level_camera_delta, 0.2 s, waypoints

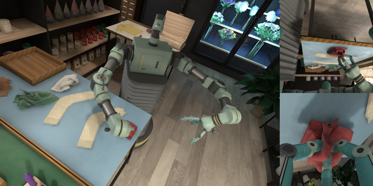R 89 816 553, 23 82 52, 34 -57 74, 8, tips 0 -14 145, 8 6 144, -9 6 144. L 463 710 554, -59 79 15, 16 30 -94, 142, tips 0 82 147, 71 -41 146, -71 -41 147. Base. Camera 857, 14 66 74, 98 -21 0

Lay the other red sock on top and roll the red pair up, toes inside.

R499503496495500502492t500507497i493495496m508494495 L500500500 B500500500
